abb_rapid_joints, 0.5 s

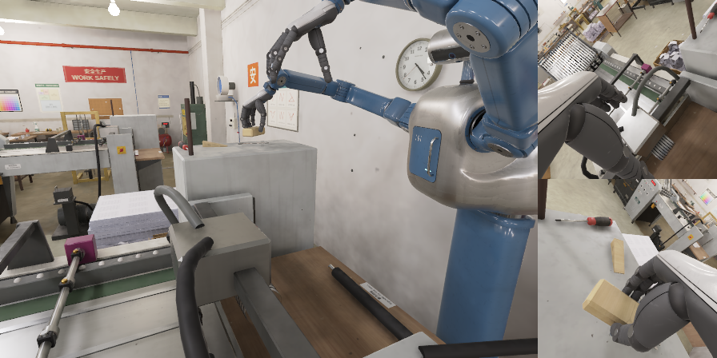R joints 124 61 -111 95 74 -79 63, 798 -486 1581, 0 0 -100, 88 -48 0, 54, tips 22 29 176, 29 105 178, 6 104 178, -18 104 173, -39 102 155. L joints 125 38 -81 104 90 -98 65, 653 119 1787, 0 0 -100, -100 0 0, 136, tips 21 16 175, 30 -148 177, 6 -149 178, -18 -150 173, -40 -147 146. Torso joints 737. Camera 785 1017 1725, -4 -96 -27, -100 4 -1
T_ROB_R: MoveAbsJ [123.8,60.6,-111.3,95.5,74.1,-79.3,62.6], vmax, fine, tool0;
T_ROB_R: g_MoveTo 54.4;
T_ROB_R: Set_thumb [22.4,28.8,176.3];
T_ROB_R: Set_index [29.5,104.6,177.8];
T_ROB_R: Set_middle [5.7,104.5,177.8];
T_ROB_R: Set_ring [-17.8,103.9,172.7];
T_ROB_R: Set_little [-39.0,101.8,155.4];
T_ROB_L: MoveAbsJ [125.2,38.5,-81.3,104.0,90.2,-97.6,65.4], vmax, fine, tool0;
T_ROB_L: g_MoveTo 136.3;
T_ROB_L: Set_thumb [21.4,15.6,175.3];
T_ROB_L: Set_index [29.9,-148.5,177.0];
T_ROB_L: Set_middle [5.7,-149.0,177.9];
T_ROB_L: Set_ring [-17.7,-149.9,172.6];
T_ROB_L: Set_little [-39.8,-147.1,145.8];
Set_torso [737.1];

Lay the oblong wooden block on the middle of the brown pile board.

T_ROB_R: MoveAbsJ [124.0,60.8,-111.1,95.9,74.1,-79.6,62.7], vmax, fine, tool0;
T_ROB_R: g_MoveTo 39.9;
T_ROB_R: Set_thumb [22.4,50.6,171.5];
T_ROB_R: Set_index [29.4,92.8,175.9];
T_ROB_R: Set_middle [5.9,97.9,176.4];
T_ROB_R: Set_ring [-17.5,101.1,172.8];
T_ROB_R: Set_little [-39.0,102.1,155.3];
